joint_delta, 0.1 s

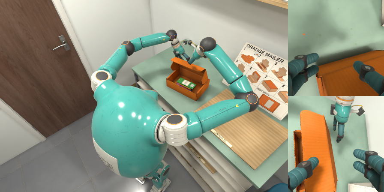R joints 86 52 -42 107 -100 79 -107, 514 -36 297, 45 48 -76, 89 -14 44, 59, tips 0 -39 145, 12 38 146, -12 38 147. L joints 88 42 -66 64 -84 70 -64, 631 93 121, 20 -36 -91, -25 -92 31, 59, tips 0 39 146, 12 -37 147, -12 -38 146. Torso joints 482. Base. Camera -281 -439 979, 43 50 -75, 65 -75 -12

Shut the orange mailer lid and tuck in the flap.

R557449463453476521452501t500500500i500500500m500500500 L524414481388495520484501t500500500i500500500m500500500 B500500500
